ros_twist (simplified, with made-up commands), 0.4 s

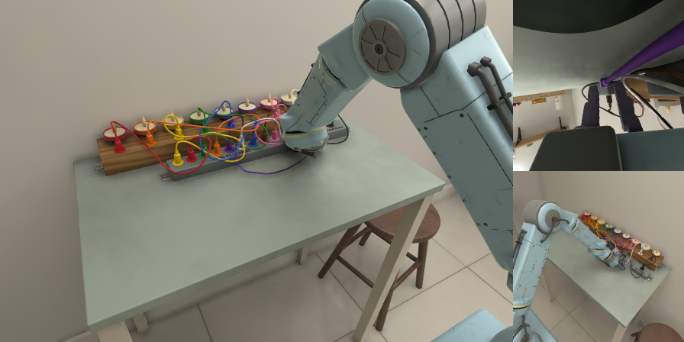R 636 -54 811, 43 -63 -65, 83 56 -1, 21. Base. Camera 91 419 1244, 71 -38 -60, -45 -89 2

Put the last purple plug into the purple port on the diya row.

twist: {linear: {x: 0.001, y: -0.003, z: -0.008}, angular: {x: 0.00, y: 0.00, z: 0.00}}
gripper: {position: 0.021}
cmd_vel: {linear: {x: 0.000, y: 0.000}, angular: {z: 0.000}}
